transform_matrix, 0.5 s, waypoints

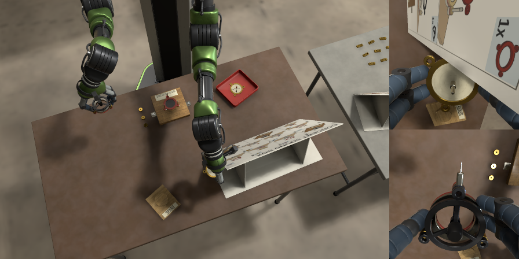R 561 -24 279, 0 0 -100, -71 70 0, 50, tips 0 -34 145, 12 32 147, -12 34 147. L 660 419 186, 0 0 -100, 78 63 0, 51, tips 0 34 145, 12 -35 147, -12 -33 146. Base. Camera 1008 459 1341, -38 -12 -92, -27 96 -1
right matrix: -0.699 -0.715 -0.002 0.561 -0.715 0.699 0.002 -0.024 0.000 0.003 -1.000 0.279; gripper: 0.050; thumb: 0.000 -0.034 0.145; index: 0.012 0.032 0.147; middle: -0.012 0.034 0.147
left matrix: -0.629 0.778 -0.002 0.660 0.778 0.629 -0.002 0.419 -0.001 -0.002 -1.000 0.186; gripper: 0.051; thumb: 0.000 0.034 0.145; index: 0.012 -0.035 0.147; middle: -0.012 -0.033 0.146
base: 0.000 0.000 0.000

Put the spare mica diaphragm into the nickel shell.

right matrix: -0.700 -0.715 0.000 0.561 -0.715 0.700 0.002 -0.023 -0.001 0.001 -1.000 0.280; gripper: 0.035; thumb: 0.000 -0.025 0.144; index: 0.012 0.026 0.146; middle: -0.012 0.025 0.145
left matrix: -0.629 0.778 -0.002 0.660 0.778 0.629 -0.002 0.420 0.000 -0.003 -1.000 0.187; gripper: 0.036; thumb: 0.000 0.027 0.144; index: 0.012 -0.027 0.146; middle: -0.012 -0.028 0.146
base: -0.007 0.010 0.000
